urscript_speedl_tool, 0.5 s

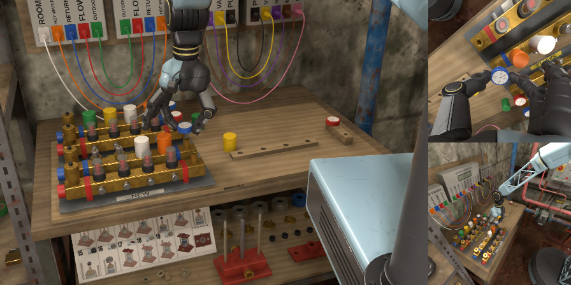R -80 504 1018, -5 100 2, -95 -6 31, 32, tips 0 -28 175, 30 94 176, 0 27 177, -30 104 173. Camera 630, -1 48 88, 100 2 0

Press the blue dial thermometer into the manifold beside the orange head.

speedl(in_tool([-0.002, -0.002, 0.023, 0.00, 0.00, 0.00]), a=5)
rq_move(226)
set_thumb([0.000, 0.000, 0.000])
set_index([0.000, 0.000, 0.000])
set_middle([0.000, 0.000, 0.000])
set_ring([0.000, 0.000, 0.000])
